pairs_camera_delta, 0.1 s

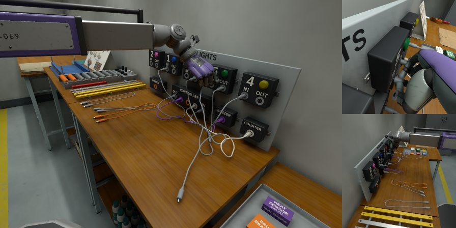R 152 -113 696, 29 68 67, 63 39 -67, 0, tips 16 39 105, 19 58 104, 7 32 70, -8 29 63, -17 31 56. Base. Camera 390, 6 -89 -46

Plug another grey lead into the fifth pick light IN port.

position x=+5 y=-5 z=+7 rotation rx=+0.0 ry=-0.2 rz=-0.2 thumb thumb_x=+7 thumb_y=+26 thumb_z=-22 index index_x=+6 index_y=-23 index_z=-20 middle middle_x=+0 middle_y=+0 middle_z=+0 ring ring_x=+0 ring_y=+0 ring_z=-2 little little_x=+1 little_y=+0 little_z=+1 | base forward=+0 left=+0 turn_left=+0.0
